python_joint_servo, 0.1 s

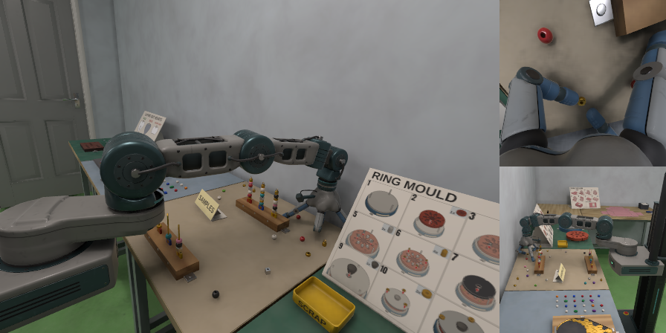R joints 23 -9 80 24 0 76 -38, 748 -192 -6, 0 0 -100, 90 43 0, 23, tips 0 -21 128, 125 0 138, 0 21 127, -125 0 137. Torso joints 572. Base. Camera 79 -560 442, 64 71 -31, 76 -65 7
arm.servo_j([0.399, -0.164, 1.400, 0.426, -0.006, 1.319, -0.671])
arm.gripper.move(0.023)
arm.move_thumb(0.000, -0.021, 0.128)
arm.move_index(0.125, 0.000, 0.138)
arm.move_middle(0.000, 0.021, 0.127)
arm.move_ring(-0.125, 0.000, 0.137)
torso.move(0.572)
base.move(0.000, 0.000, 0.000)

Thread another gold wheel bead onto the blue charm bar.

arm.servo_j([0.377, -0.134, 1.432, 0.395, -0.006, 1.319, -0.678])
arm.move_thumb(0.000, -0.022, 0.128)
arm.move_index(0.126, 0.000, 0.137)
arm.move_ring(-0.123, 0.000, 0.139)
